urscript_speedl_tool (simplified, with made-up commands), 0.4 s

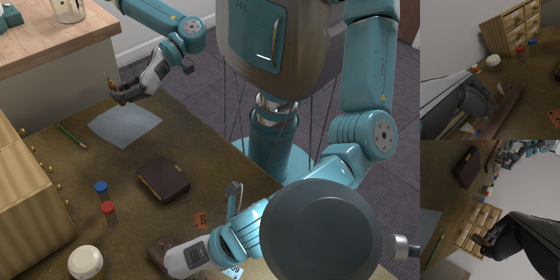R -219 554 683, -92 39 0, -1 -3 -100, 11, tips 15 32 125, 21 58 126, 4 58 125. L -55 670 313, -11 96 27, 93 0 37, 0, tips 14 -39 124, 16 -56 125, 7 -44 67. Camera 714, -1 72 69, 100 1 0

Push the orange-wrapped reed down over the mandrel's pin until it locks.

right: speedl(in_tool([0.000, 0.000, 0.000, -0.02, 0.00, -0.01]), a=5)
right: rq_move(255)
right: set_thumb([0.000, 0.000, 0.000])
right: set_index([0.000, 0.000, 0.000])
right: set_middle([0.000, 0.000, 0.000])
left: speedl(in_tool([0.004, 0.000, -0.012, 0.00, 0.00, 0.00]), a=5)
left: rq_move(254)
left: set_thumb([0.000, 0.000, 0.000])
left: set_index([0.000, 0.000, 0.000])
left: set_middle([0.000, 0.000, 0.000])
